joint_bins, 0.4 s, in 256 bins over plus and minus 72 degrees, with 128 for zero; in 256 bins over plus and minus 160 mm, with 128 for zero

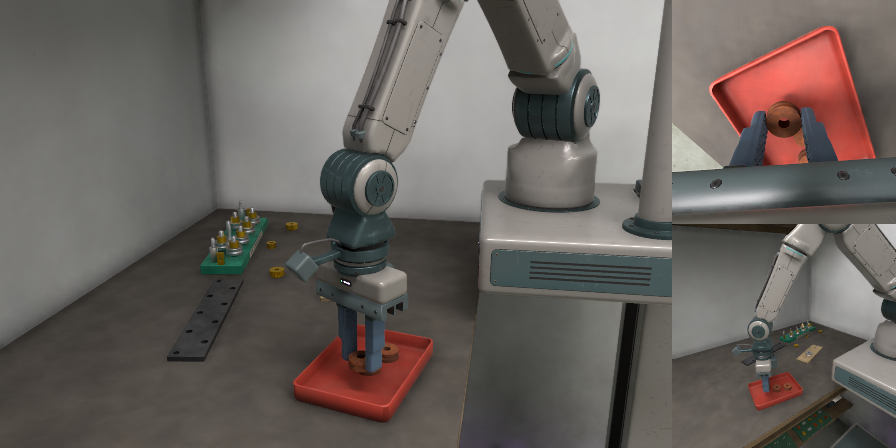R joints -65 42 -8 111 11 28 -8, 309 406 852, 0 0 -100, 84 -54 0, 31. Torso joints 562. Base. Camera 169 1090 1252, 23 -92 -31, -97 -23 -3

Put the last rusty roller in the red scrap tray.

128 130 129 128 128 126 128 0 128 128 128 128
